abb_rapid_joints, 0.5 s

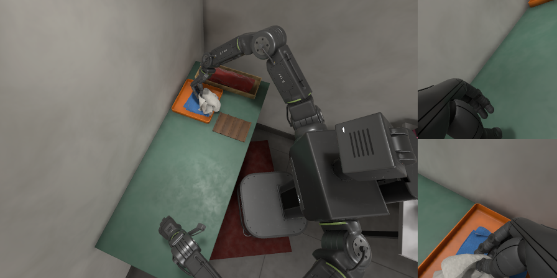R joints -35 133 -24 85 17 35 148, 464 -499 887, -13 49 -86, 89 -32 -32, 0, tips 12 32 105, 23 42 105, 4 44 106, -10 36 101, -23 40 92. L joints 108 37 -119 91 99 -35 8, 595 106 911, 0 0 -100, -72 69 0, 22, tips 13 -22 104, 18 -56 105, 3 -57 105, -10 -57 103, -23 -58 92. Torso joints 641. Base. Camera 457 124 1783, -2 -39 -92, -100 8 -1
T_ROB_R: MoveAbsJ [-35.0,133.2,-24.5,85.0,16.8,34.7,148.1], vmax, fine, tool0;
T_ROB_R: g_MoveTo 0.0;
T_ROB_R: Set_thumb [12.2,31.9,105.1];
T_ROB_R: Set_index [23.2,41.7,105.3];
T_ROB_R: Set_middle [3.9,44.3,106.4];
T_ROB_R: Set_ring [-10.1,35.6,100.8];
T_ROB_R: Set_little [-23.0,40.2,92.0];
T_ROB_L: MoveAbsJ [107.5,36.5,-119.3,90.8,99.4,-34.7,7.7], vmax, fine, tool0;
T_ROB_L: g_MoveTo 21.9;
T_ROB_L: Set_thumb [12.7,-22.0,104.4];
T_ROB_L: Set_index [17.5,-56.4,105.0];
T_ROB_L: Set_middle [3.4,-56.7,105.2];
T_ROB_L: Set_ring [-10.3,-57.2,102.6];
T_ROB_L: Set_little [-23.4,-58.4,92.0];
Set_torso [641.0];
Set_base [0.0,0.0,0.0];

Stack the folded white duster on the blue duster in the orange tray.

T_ROB_R: MoveAbsJ [-47.3,134.3,-18.2,70.3,17.9,44.1,152.5], vmax, fine, tool0;
T_ROB_R: Set_thumb [15.5,56.2,94.7];
T_ROB_R: Set_index [16.6,30.1,100.0];
T_ROB_R: Set_middle [3.9,35.7,101.7];
T_ROB_R: Set_ring [-10.0,35.3,100.7];
T_ROB_R: Set_little [-23.0,40.1,92.0];
T_ROB_L: g_MoveTo 21.8;
T_ROB_L: Set_thumb [12.7,-21.7,104.5];
T_ROB_L: Set_index [17.2,-57.0,105.1];
T_ROB_L: Set_middle [3.4,-56.5,105.3];
T_ROB_L: Set_ring [-10.2,-57.3,102.6];
T_ROB_L: Set_little [-24.2,-58.4,92.7];
Set_base [0.1,-0.1,0.0];
